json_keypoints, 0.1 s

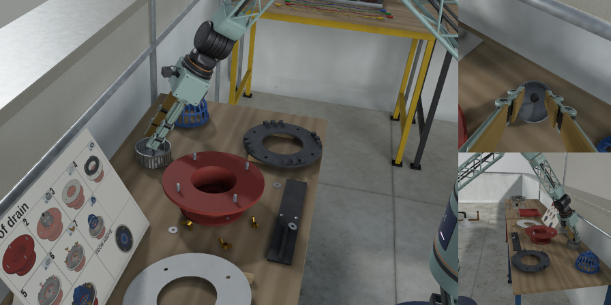R 999 0 82, 45 21 -87, 42 -91 0, 50. Base. Camera 507 1269 931, 17 -82 -55, -97 -24 5
{"arm": {"points": [944.6, -25.5, 185.9, 984.0, 31.9, 82.0, 1013.7, -31.8, 81.9]}, "base": [0.0, 0.0, 0.000]}

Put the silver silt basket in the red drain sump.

{"arm": {"points": [944.3, -26.1, 185.9, 992.5, 12.8, 82.0, 1005.0, -14.7, 81.9]}}
